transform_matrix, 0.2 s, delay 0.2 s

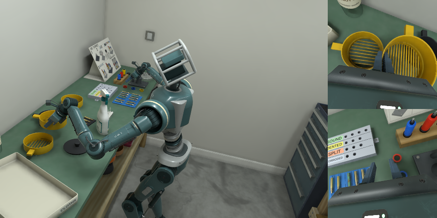R 591 -541 100, 66 9 -74, 15 -99 1, 37. L 598 369 111, 61 20 -77, 31 -95 0, 5. Base. Camera -386 1385 988, 27 -85 -46, -91 -38 15
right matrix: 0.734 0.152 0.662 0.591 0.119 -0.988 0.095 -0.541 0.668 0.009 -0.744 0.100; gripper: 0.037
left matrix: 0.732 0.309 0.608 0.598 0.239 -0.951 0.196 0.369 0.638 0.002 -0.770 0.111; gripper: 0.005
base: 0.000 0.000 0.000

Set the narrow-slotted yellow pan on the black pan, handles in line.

right matrix: 0.734 0.152 0.662 0.590 0.119 -0.988 0.095 -0.541 0.668 0.009 -0.744 0.100
left matrix: 0.731 0.309 0.609 0.608 0.240 -0.951 0.194 0.361 0.639 0.004 -0.769 0.111; gripper: 0.000
